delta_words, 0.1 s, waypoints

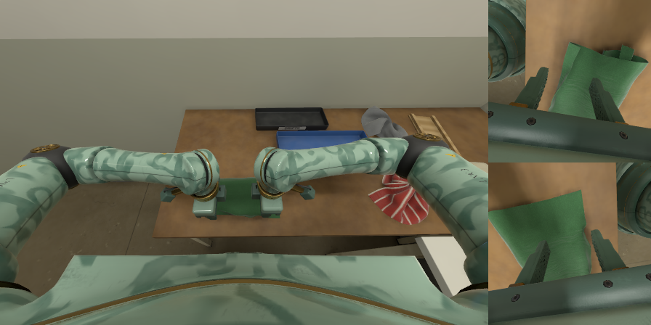R 63 482 156, -1 100 0, 0 0 -100, 58. L -90 482 149, 1 100 -1, 1 1 100, 58. Base. Head 0 58. Camera 546, 0 85 53, 100 0 0

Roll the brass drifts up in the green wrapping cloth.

R right 2 up 9 away 15 tipnear 1 tipright 1 open 12 L right 6 up 8 away 22 tipnear 1 tipleft 1 open 12 B500500500 E500500
